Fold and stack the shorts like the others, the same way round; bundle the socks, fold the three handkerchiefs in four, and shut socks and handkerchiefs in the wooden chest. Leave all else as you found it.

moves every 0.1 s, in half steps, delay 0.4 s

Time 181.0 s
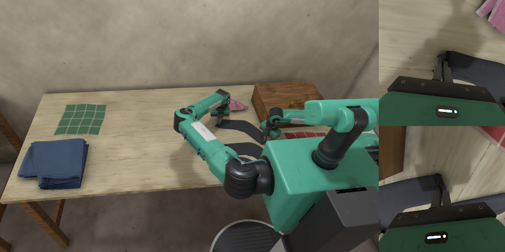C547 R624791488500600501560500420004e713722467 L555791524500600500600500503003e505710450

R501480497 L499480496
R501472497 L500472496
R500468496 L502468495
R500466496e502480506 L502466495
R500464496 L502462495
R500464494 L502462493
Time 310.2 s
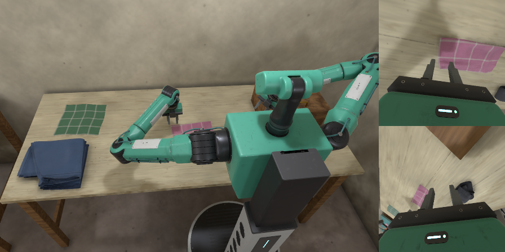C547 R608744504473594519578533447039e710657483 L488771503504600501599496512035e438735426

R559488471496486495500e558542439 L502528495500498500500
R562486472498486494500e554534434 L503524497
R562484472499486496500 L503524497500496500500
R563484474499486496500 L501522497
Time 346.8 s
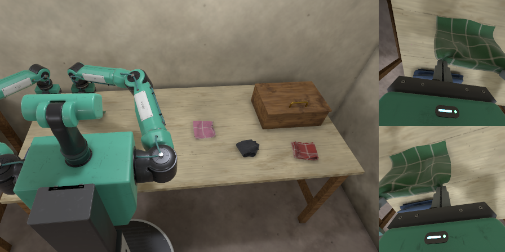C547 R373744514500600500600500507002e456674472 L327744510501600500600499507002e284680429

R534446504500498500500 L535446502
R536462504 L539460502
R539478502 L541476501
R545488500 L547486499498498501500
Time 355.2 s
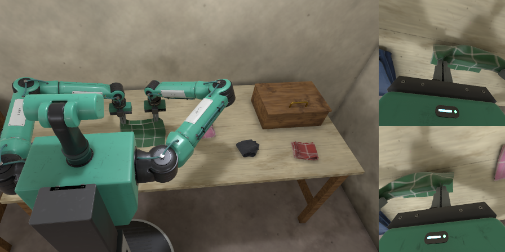C547 R465762500500600500599500512002e542676459 L420762495500600500599500512002e337683462

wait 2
R499506492 L500506494500502500500
R501516485499502498500 L500516489
R501522480 L501522485500502500500
R501522480500502500500 L501522485500502500500
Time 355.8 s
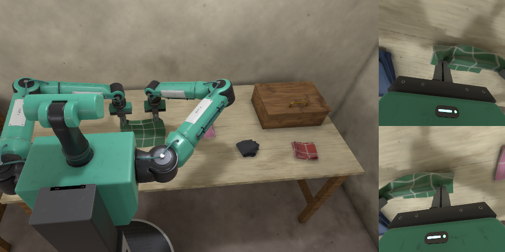C547 R465762500500600500599500512002e543676458 L420762495500600500599500512002e337683462

R503522480 L501522485500502500500
R503522480500502500500 L501522485500502500500
R503524480502504499500 L501524485
R503524480 L500524483500502500500
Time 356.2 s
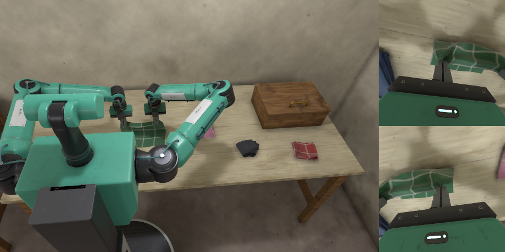C547 R465766498500600500599500511002e543677459 L420766493500600500599500511002e337684462

R502526478500502500500 L501526480
R501528476 L500528478502502499500
R503530473500502500500 L501532476502502499500
R503534469 L503534473500502500500
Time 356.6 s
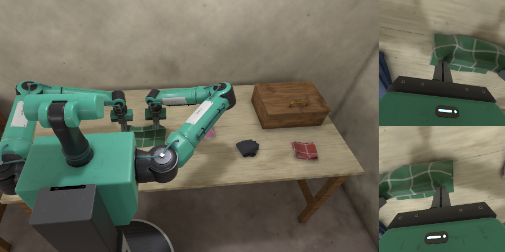C547 R466771493500600500600500509002e544680458 L421771490500600500600500510002e338687462

R503534469500502500500e497510503 L503534473
R502532471500502500500e495510504 L501532474500502500500
R503530473e500518500 L501528476
R503528475500502500500e500518500 L500526478500502500500
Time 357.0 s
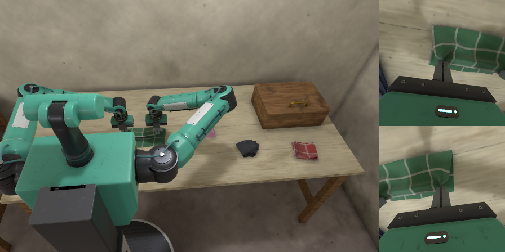C547 R467779488500600500600500507002e545684457 L422779485500600500600500508002e338692462

R502514482e502510499 L501516485
R501510487500502500510 L499510487500502500508
R501508491500502500508 L496508491
R503500497502500499518 L495502498502502499512
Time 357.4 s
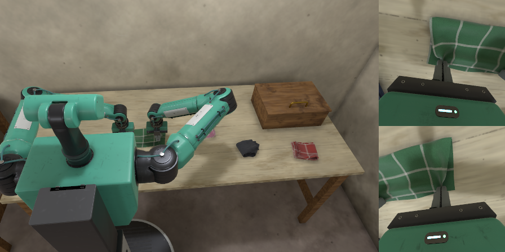C547 R468786483500600500600500506002e546686457 L422786480500600500600500507002e339695462

R506498498 L491500499
R510498498500500500528 L489498498500500500510
R511498500 L486498497
R513498499500500500520 L484498498
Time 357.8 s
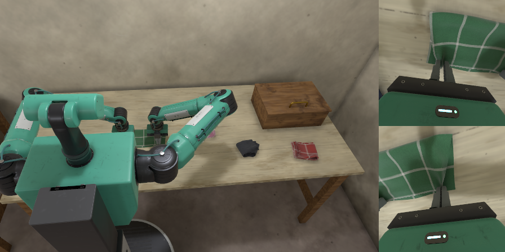C547 R468788481500600500600500505002e546687457 L422788479500600500600500505020e339696462

R515492499 L482492498
R517484500500500500503 L482486498500500500505
R517478500 L480480497
R515476499 L477474496501500497500
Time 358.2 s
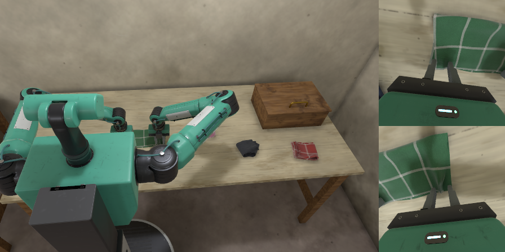C547 R471788481500600500600500505032e548687455 L419788478500600500600500505030e337696462

R508476499 L474472495502500493500
R500478500 L472472494502498489500
R496480501 L469470492503498486500
R497480503 L467468491505498485500
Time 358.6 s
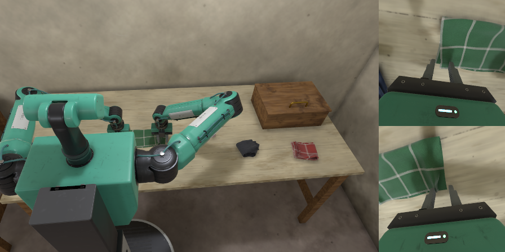C547 R475784481500600500600500505035e552686452 L415784478500600500600500505035e332693460

R498480505501500502500 L464466490503498486500
R498480505 L463462488503498486503e437484470
R497480508 L458460486503498486500
R495480510 L456460485503498486500
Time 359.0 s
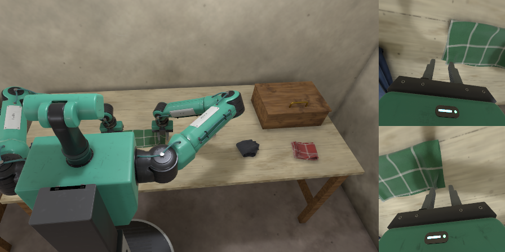C547 R475781482500600500600500505035e553684451 L410779477509600503599491506035e323692457

R496482512 L451458484503498486500
R496480512499500503500 L449454483503498486500
R494480513 L445452480503498486500
R495482515 L443450479505500485500
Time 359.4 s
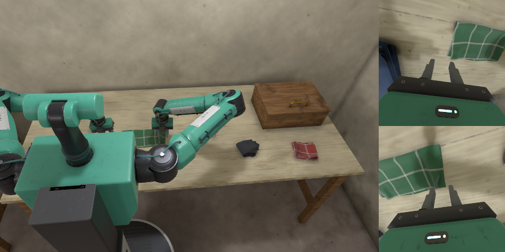C547 R475777484499600500600501505035e553682451 L402771475519598505598480507038e309688450

R496482519 L438446479505498485500e429486422
R495482519501500502503e490490508 L436444477503498486503e434484416
R495482519 L433442476504498488500e439488412
R495482519 L436444477504498488500
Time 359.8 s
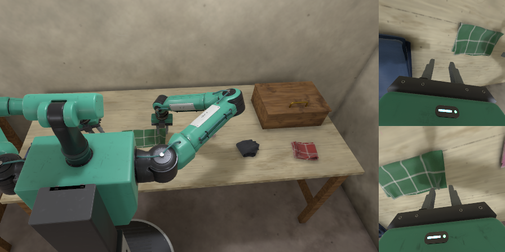C547 R474772487498600500600502505035e553681451 L389760471531595509595468507038e289685434

R498490511 L461466483
L486488492
hold
hold
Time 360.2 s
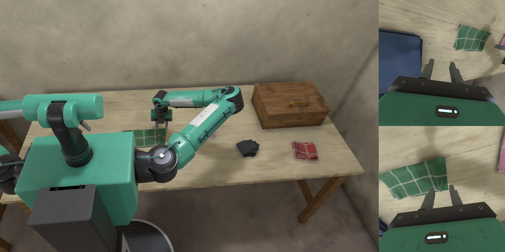C547 R473769492497600500600503505038e551679452 L375748466540591513591459508041e274682414

hold
hold
hold
hold
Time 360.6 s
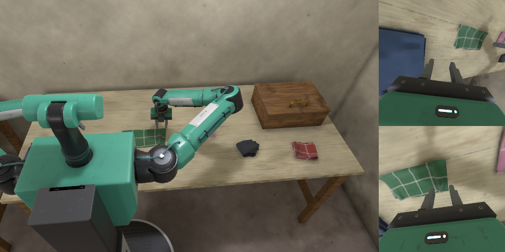C547 R473769493497600500600503505038e551679452 L374746465541590513590458508041e273682411

L502498499
hold
L502498499
R502498499 L502498499
L502498499
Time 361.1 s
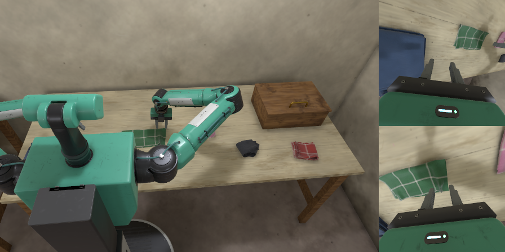C547 R473769493497600500600503505038e551679452 L374746465541590513590458508041e273682411

hold
R501500497
hold
R502508499 L486494492499500498500
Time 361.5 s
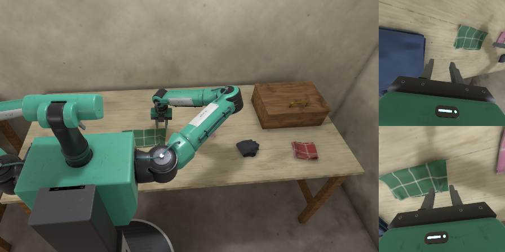C547 R473769493497600500600503505038e551679452 L374746465541590513590458508041e273682412

R501524504500498500500 L460488485499502496500
R502536506 L443482479499502496500
R501538508500496500500 L438480477
R503536507 L439480476499500496500
R502534506500496500500 L439482476
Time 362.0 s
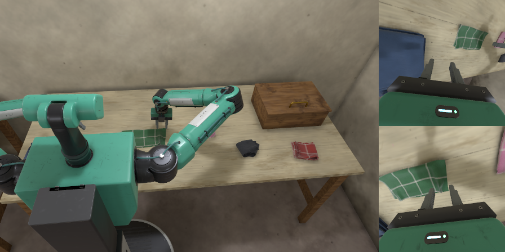C547 R473770493497600500600503505038e551680453 L372746465542590512590457508041e271683407

R501532504502496499500 L439484476497502497500
R501530502502496499500 L441482475497502497500
R502528499 L441482475499502496500
R502524499e490506508 L441482473
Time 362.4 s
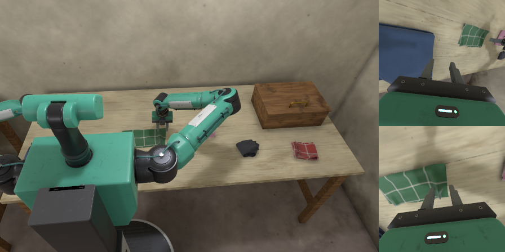C547 R473778495497600499600503508038e549683454 L360742460544589511589455508041e266684395

R502522499 L441482473499500498500
R501522497 L443482475501500497500
R501522497 L444484472501500497500
R502518499 L444484472499500498500
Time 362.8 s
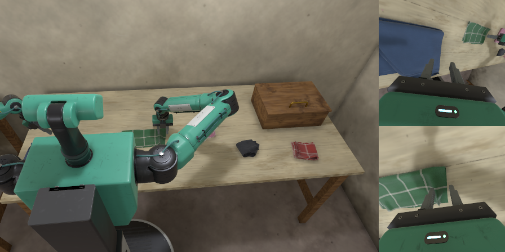C547 R474785495497600500599503510038e548687456 L347739455547588510588453507041e262686380

R502512499 L457488478499500498500
L480494488
hold
hold
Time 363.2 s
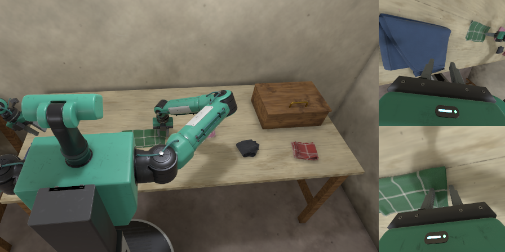C547 R474790495497600500599503510038e546689457 L335735450549587510587451507041e261688365

hold
R501502497
R501502497500500500495
R499502498
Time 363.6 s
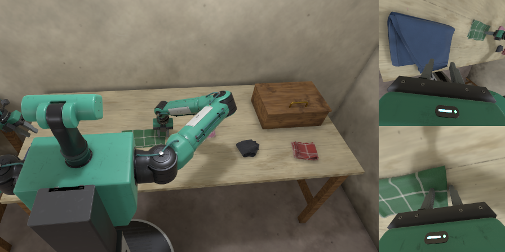C547 R474791495497600500599503510038e546689457 L329734447550586510586450507041e261689359

R495502498500500500491
R495502498
R495502498500500500495
R495502498
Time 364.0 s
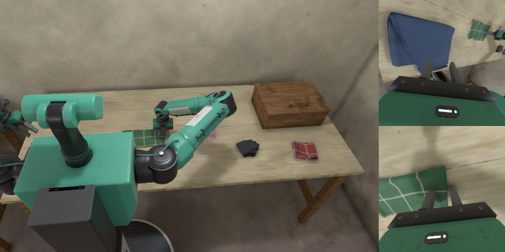C547 R473791495497600500599503510033e546689457 L329734447549586510586450507041e261689359

R494504496500500500494
R494504496
R497504497500500500495
R497504497
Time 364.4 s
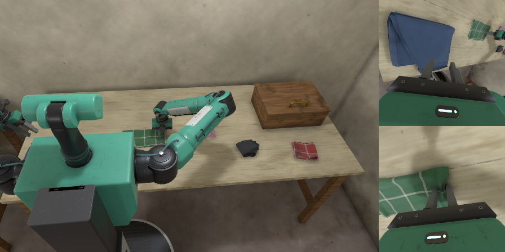C547 R472791496497600500599503510022e545690458 L329734447549586510586450507041e261689359

R497504497500500500497
R497504497
R497504497500500500495
R497504497
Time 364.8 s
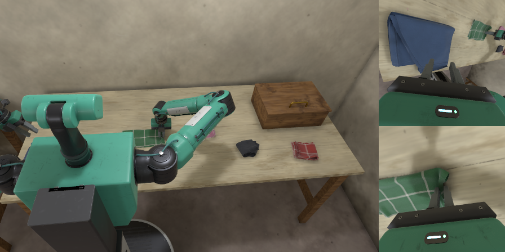C547 R471791495497600500599503510011e545690458 L329734447549586510586450507041e261689359

R497502497
R499496496
R499486496
R497478497
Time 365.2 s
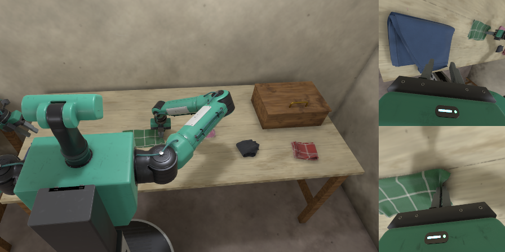C547 R470791495497600500599503510003e544690458 L329734447549586510586450507041e261689359

R494472496
R490470495
R484468498
R482466498
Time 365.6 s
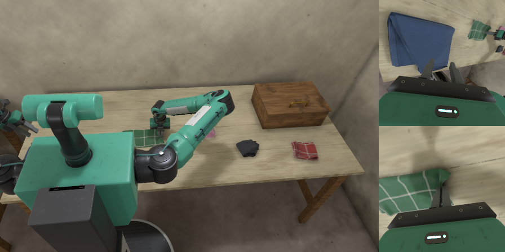C547 R469790495497600500599503510003e544689458 L329734447549586510586450507041e261689359

R481466496
R488478496
hold
hold
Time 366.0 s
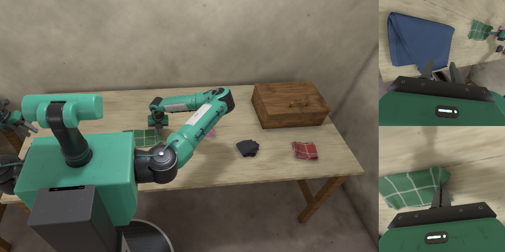C547 R467783495497600500599503510003e544687459 L329734447549586510586450507041e261689359

hold
hold
R493482498501500491500
R483468496501500485500e462470523
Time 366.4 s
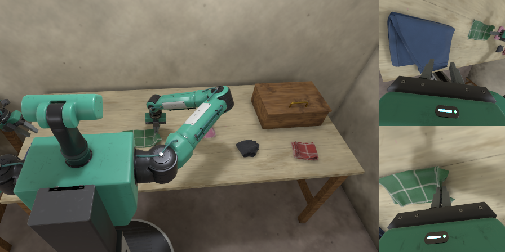C547 R464780494497600500599503510003e543685459 L329734447549586510586450507041e261689359

R475464497502500482500
R474466495501500480500
R473472495501500480500
R473478495504500481500
R470482494502500478500
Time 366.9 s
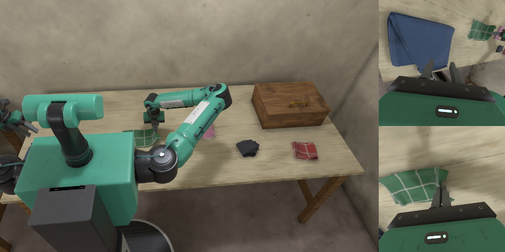C547 R462776494504600500599496510003e537680463 L329734447549586510586450507041e261689359

R466484494503500473500
R461486493503500473500
R461488493503500473500
R461490493503500473500
